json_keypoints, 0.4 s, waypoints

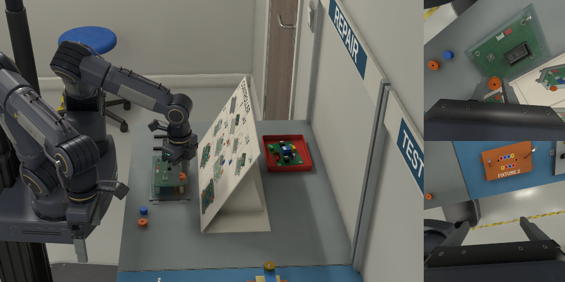R 251 -497 1066, 0 0 -100, 0 -100 0, 110. L 401 -64 925, 0 0 -100, 51 86 0, 33. Base. Camera 596 -1493 2002, -6 83 -55, 100 7 0
{"right": {"points": [250.7, -497.4, 1185.5, 250.8, -432.4, 1065.5, 250.8, -562.4, 1065.5]}, "left": {"points": [401.3, -64.1, 1045.3, 414.9, -41.4, 925.3, 388.0, -87.0, 925.2]}, "base": [0.0, 0.0, 0.000]}

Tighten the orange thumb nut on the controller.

{"right": {"points": [250.8, -497.3, 1185.4, 251.0, -432.3, 1065.4, 251.0, -562.3, 1065.5]}, "left": {"points": [401.5, -63.6, 1045.0, 408.8, -47.7, 925.0, 394.4, -79.5, 925.0]}, "base": [0.2, -0.2, 0.000]}
